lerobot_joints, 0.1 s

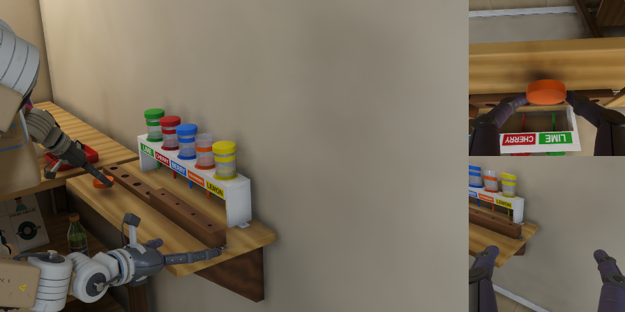R joints -37 5 -7 107 -7 8 78, 329 -196 113, 94 26 -21, 29 -94 16, 126, tips 0 -74 146, 0 74 147. L joints 11 56 -51 98 -7 -37 -17, 418 384 38, 63 0 -77, 1 100 0, 49, tips 0 33 146, 0 -33 146. Torso joints 619. Base. Camera -221 -1208 741, 52 78 -36, 82 -57 -4
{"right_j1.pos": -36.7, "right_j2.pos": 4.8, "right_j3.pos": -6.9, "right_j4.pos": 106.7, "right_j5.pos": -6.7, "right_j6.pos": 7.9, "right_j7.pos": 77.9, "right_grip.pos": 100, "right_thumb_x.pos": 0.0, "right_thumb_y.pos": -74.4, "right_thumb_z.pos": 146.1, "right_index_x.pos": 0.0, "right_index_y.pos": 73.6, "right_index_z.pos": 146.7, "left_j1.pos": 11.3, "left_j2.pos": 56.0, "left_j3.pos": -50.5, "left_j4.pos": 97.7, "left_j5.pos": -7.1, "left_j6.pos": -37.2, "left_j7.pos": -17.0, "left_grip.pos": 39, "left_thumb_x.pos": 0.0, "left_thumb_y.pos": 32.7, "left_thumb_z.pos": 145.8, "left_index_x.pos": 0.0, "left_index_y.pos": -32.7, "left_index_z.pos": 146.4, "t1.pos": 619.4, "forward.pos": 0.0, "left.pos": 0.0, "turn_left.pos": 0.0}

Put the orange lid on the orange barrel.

{"right_j1.pos": -36.6, "right_j2.pos": 4.8, "right_j3.pos": -6.9, "right_j4.pos": 106.7, "right_j5.pos": -6.7, "right_j6.pos": 7.9, "right_j7.pos": 77.9, "right_grip.pos": 100, "right_thumb_x.pos": 0.0, "right_thumb_y.pos": -74.4, "right_thumb_z.pos": 146.1, "right_index_x.pos": 0.0, "right_index_y.pos": 73.6, "right_index_z.pos": 146.8, "left_j1.pos": 14.6, "left_j2.pos": 57.0, "left_j3.pos": -48.9, "left_j4.pos": 104.3, "left_j5.pos": -15.3, "left_j6.pos": -41.0, "left_j7.pos": -14.2, "left_grip.pos": 27, "left_thumb_x.pos": 0.0, "left_thumb_y.pos": 18.1, "left_thumb_z.pos": 142.9, "left_index_x.pos": 0.0, "left_index_y.pos": -12.4, "left_index_z.pos": 141.1, "t1.pos": 619.4, "forward.pos": 0.0, "left.pos": 0.0, "turn_left.pos": 0.0}
